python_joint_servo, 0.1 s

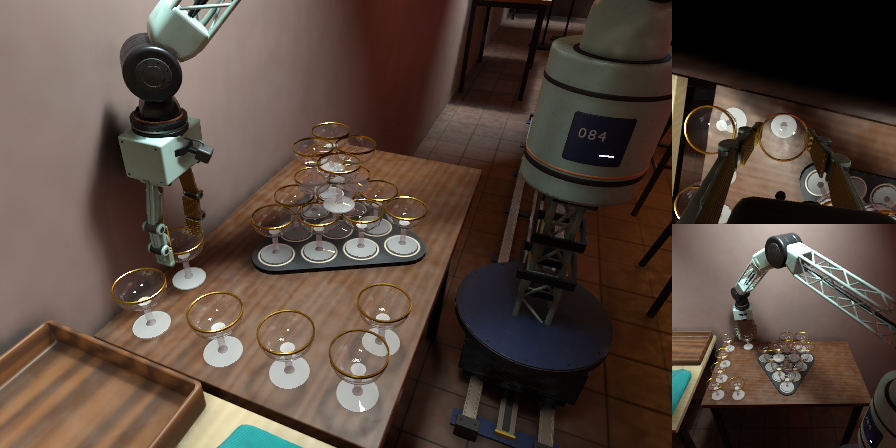R joints 46 69 65 -4 42 42, 721 -734 103, 1 -7 -100, -100 -9 0, 87. Torso joints 244. Base. Camera 1268 -163 647, -75 -33 -57, -40 92 0
arm.servo_j([0.802, 1.209, 1.141, -0.064, 0.739, 0.728])
arm.gripper.move(0.087)
torso.move(0.244)
base.move(0.000, 0.000, 0.000)

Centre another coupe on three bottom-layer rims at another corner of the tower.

arm.servo_j([0.802, 1.182, 1.150, -0.062, 0.757, 0.727])
arm.gripper.move(0.078)
